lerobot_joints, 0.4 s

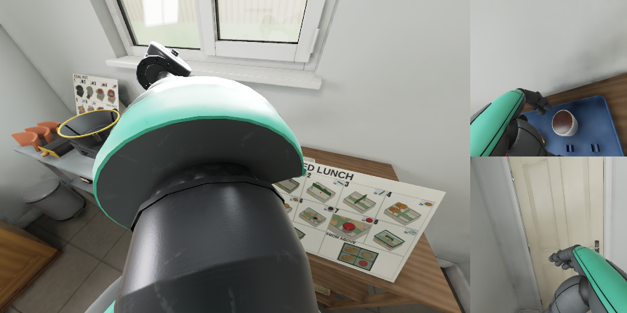R joints -11 124 37 137 52 -59 143, 471 -161 1376, 67 44 -60, 70 -65 30, 96, tips 15 -12 123, 21 106 124, 4 106 125, -13 107 122, -28 104 102. L joints 67 112 -108 87 -127 37 -91, 176 761 952, 1 0 -100, -14 -99 0, 74, tips 15 -2 125, 24 -91 126, 7 -91 125, -10 -41 66, -21 -39 60. Torso joints 398. Base. Head 79 44. Camera 21 81 1461, 13 71 -70, 98 -19 -1
{"right_j1.pos": -11.3, "right_j2.pos": 124.2, "right_j3.pos": 37.1, "right_j4.pos": 137.0, "right_j5.pos": 52.5, "right_j6.pos": -59.2, "right_j7.pos": 143.2, "right_grip.pos": 100, "right_thumb_x.pos": 14.9, "right_thumb_y.pos": -12.0, "right_thumb_z.pos": 123.1, "right_index_x.pos": 21.1, "right_index_y.pos": 105.6, "right_index_z.pos": 124.2, "right_middle_x.pos": 3.9, "right_middle_y.pos": 106.3, "right_middle_z.pos": 125.3, "right_ring_x.pos": -12.5, "right_ring_y.pos": 106.7, "right_ring_z.pos": 121.6, "right_little_x.pos": -28.1, "right_little_y.pos": 104.4, "right_little_z.pos": 102.2, "left_j1.pos": 66.8, "left_j2.pos": 111.6, "left_j3.pos": -107.5, "left_j4.pos": 87.2, "left_j5.pos": -127.1, "left_j6.pos": 37.3, "left_j7.pos": -90.7, "left_grip.pos": 77, "left_thumb_x.pos": 14.8, "left_thumb_y.pos": -2.0, "left_thumb_z.pos": 124.9, "left_index_x.pos": 24.1, "left_index_y.pos": -90.7, "left_index_z.pos": 125.7, "left_middle_x.pos": 6.6, "left_middle_y.pos": -91.3, "left_middle_z.pos": 125.4, "left_ring_x.pos": -10.0, "left_ring_y.pos": -40.5, "left_ring_z.pos": 65.9, "left_little_x.pos": -21.1, "left_little_y.pos": -39.1, "left_little_z.pos": 59.6, "t1.pos": 397.7, "forward.pos": 0.0, "left.pos": 0.0, "turn_left.pos": 0.0, "pan.pos": 78.9, "tilt.pos": 44.0}

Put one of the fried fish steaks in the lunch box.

{"right_j1.pos": -11.5, "right_j2.pos": 124.1, "right_j3.pos": 36.9, "right_j4.pos": 136.9, "right_j5.pos": 52.3, "right_j6.pos": -59.1, "right_j7.pos": 143.2, "right_grip.pos": 100, "right_thumb_x.pos": 14.9, "right_thumb_y.pos": -12.0, "right_thumb_z.pos": 123.1, "right_index_x.pos": 21.1, "right_index_y.pos": 105.6, "right_index_z.pos": 124.3, "right_middle_x.pos": 3.9, "right_middle_y.pos": 106.3, "right_middle_z.pos": 125.3, "right_ring_x.pos": -12.6, "right_ring_y.pos": 106.7, "right_ring_z.pos": 121.6, "right_little_x.pos": -28.2, "right_little_y.pos": 104.3, "right_little_z.pos": 102.2, "left_j1.pos": 66.9, "left_j2.pos": 111.6, "left_j3.pos": -107.4, "left_j4.pos": 87.4, "left_j5.pos": -127.2, "left_j6.pos": 37.6, "left_j7.pos": -90.6, "left_grip.pos": 77, "left_thumb_x.pos": 14.8, "left_thumb_y.pos": -2.1, "left_thumb_z.pos": 124.9, "left_index_x.pos": 24.1, "left_index_y.pos": -90.9, "left_index_z.pos": 125.7, "left_middle_x.pos": 6.6, "left_middle_y.pos": -91.4, "left_middle_z.pos": 125.5, "left_ring_x.pos": -9.9, "left_ring_y.pos": -40.7, "left_ring_z.pos": 65.5, "left_little_x.pos": -20.8, "left_little_y.pos": -39.0, "left_little_z.pos": 59.7, "t1.pos": 397.7, "forward.pos": -66.3, "left.pos": 38.4, "turn_left.pos": -0.1, "pan.pos": 78.8, "tilt.pos": 44.0}
